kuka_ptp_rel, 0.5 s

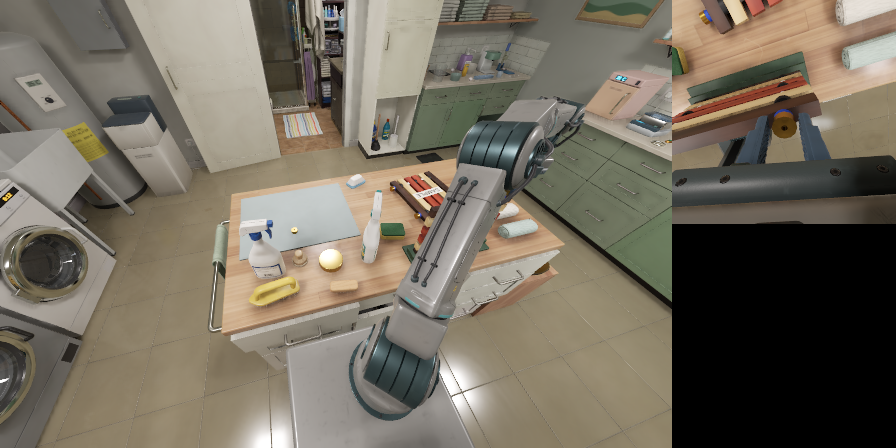R joints 43 40 -26 64 17 78 125, 401 -514 276, 0 0 -100, -19 -98 0, 32. Torso joints 595. Base. Head -14 48. Camera 0 131 725, 65 -16 -74, -24 -97 0

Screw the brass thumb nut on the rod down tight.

PTP_REL {A1 7.29, A2 -1.30, A3 13.70, A4 -0.34, A5 -8.88, A6 -0.75, A7 -53.95}
